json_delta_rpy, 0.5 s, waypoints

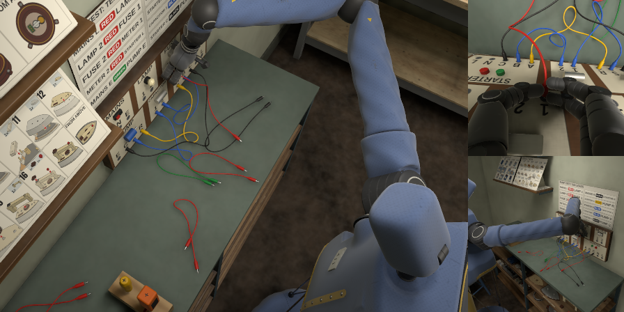R 831 -514 255, 33 -3 -94, 10 100 0, 2, tips 0 -15 160, 15 9 160, -15 11 162. Base. Camera 353 367 1489, 12 -47 -87, -92 -37 7

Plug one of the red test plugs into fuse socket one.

{"arm": {"position": {"x": 2.0, "y": 0.5, "z": 1.3}, "rotation": {"roll": 0.0, "pitch": -0.1, "yaw": 0.1}, "grip": 0.00, "thumb": {"thumb_x": 0.0, "thumb_y": 7.0, "thumb_z": -4.0}, "index": {"index_x": 0.0, "index_y": -3.7, "index_z": -1.9}, "middle": {"middle_x": 0.0, "middle_y": -7.4, "middle_z": -3.8}}, "base": {"forward": 0.1, "left": 0.0, "turn_left": 0.0}}
